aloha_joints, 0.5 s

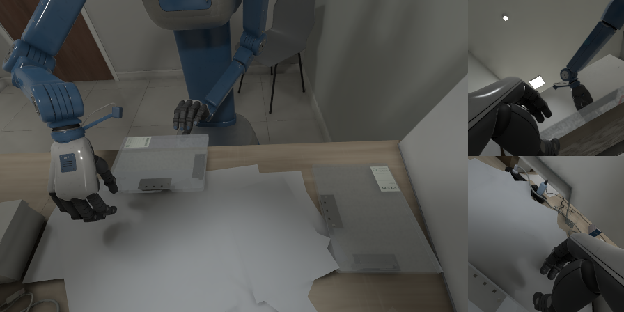R joints 44 38 -51 101 35 -77 42, 766 -192 808, -9 -1 -100, 99 11 -9, 39, tips 21 36 176, 30 97 178, 6 97 177, -18 98 173, -39 101 155. L joints -25 2 -34 93 15 59 -31, 456 -50 760, 99 -15 -8, -8 1 -100, 45, tips 21 -33 176, 30 -100 178, 6 -99 178, -18 -101 173, -39 -104 155. Torso joints 370. Camera 1087 177 1358, -64 -4 -77, 0 100 -5
[-0.445, 0.042, -0.597, 1.618, 0.253, 1.026, -0.539, 0.33, 0.021, -0.033, 0.176, 0.030, -0.100, 0.178, 0.006, -0.099, 0.178, -0.018, -0.101, 0.173, -0.039, -0.104, 0.155, 0.761, 0.658, -0.894, 1.758, 0.617, -1.339, 0.725, 0.29, 0.021, 0.036, 0.176, 0.030, 0.097, 0.178, 0.006, 0.097, 0.177, -0.018, 0.098, 0.173, -0.039, 0.101, 0.155, 0.370]

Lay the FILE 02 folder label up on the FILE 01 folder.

[-0.392, 0.025, -0.580, 1.593, 0.263, 0.993, -0.527, 0.27, 0.022, -0.036, 0.176, 0.030, -0.095, 0.178, 0.006, -0.095, 0.178, -0.018, -0.096, 0.173, -0.039, -0.099, 0.155, 0.741, 0.655, -0.899, 1.742, 0.601, -1.311, 0.723, 0.29, 0.021, 0.036, 0.176, 0.030, 0.097, 0.178, 0.006, 0.097, 0.177, -0.018, 0.098, 0.173, -0.039, 0.101, 0.155, 0.370]
